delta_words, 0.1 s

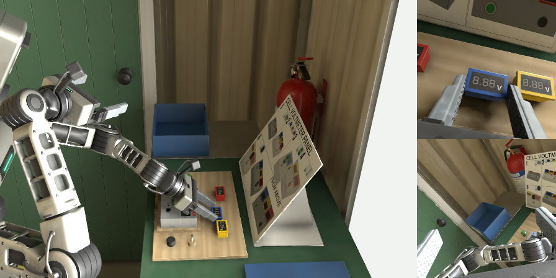R -222 416 915, 46 23 86, 80 32 -51, 110. L 27 841 1056, 77 64 5, 6 0 -100, 48. Camera 880, 1 50 87, 100 -2 0

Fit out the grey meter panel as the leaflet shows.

L up 9 close 8
